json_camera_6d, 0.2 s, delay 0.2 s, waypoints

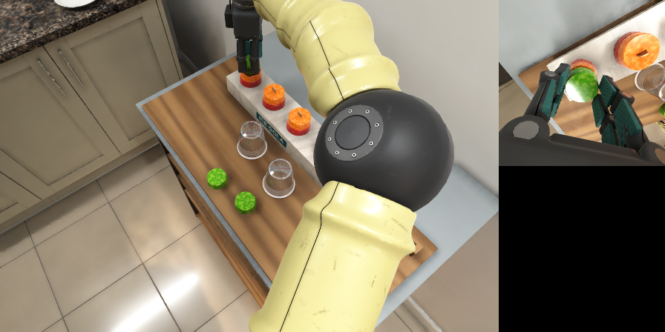R 2 -263 779, 3 49 87, -13 86 -49, 45. Camera 1566, -3 -49 -87
{"arm": {"position": [0.002, -0.263, 0.779], "rotation": [0.991, 0.095, -0.093, -0.129, 0.865, -0.485], "gripper": 0.045}}

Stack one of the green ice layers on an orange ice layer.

{"arm": {"position": [0.003, -0.262, 0.781], "rotation": [0.892, 0.377, -0.249, -0.450, 0.783, -0.428], "gripper": 0.039}}
